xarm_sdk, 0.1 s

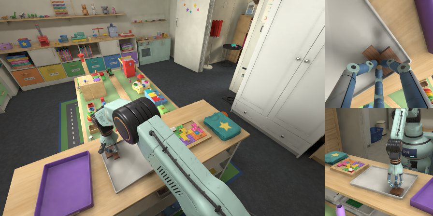R 603 145 48, 0 0 -100, 94 35 0, 10, tips 0 -13 146, 12 7 146, -11 6 146. Base. Camera 44 164 750, 66 -42 -63, -54 -84 0
arm.set_servo_cartesian([603.0, 145.4, 48.5, 179.8, 0.1, 110.5])
arm.set_gripper_position(60)
arm.move_thumb(0.0, -12.8, 146.1)
arm.move_index(11.9, 6.6, 146.3)
arm.move_middle(-11.1, 6.3, 146.5)
base.move(0.0, 0.0, 0.0)

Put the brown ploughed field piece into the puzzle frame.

arm.set_servo_cartesian([602.4, 144.5, 77.5, 179.8, 0.1, 110.5])
arm.set_gripper_position(0)
arm.move_thumb(0.0, -7.8, 143.1)
arm.move_index(4.3, 2.6, 142.7)
arm.move_middle(-3.6, 2.5, 142.9)
base.move(-0.1, 0.0, 0.0)
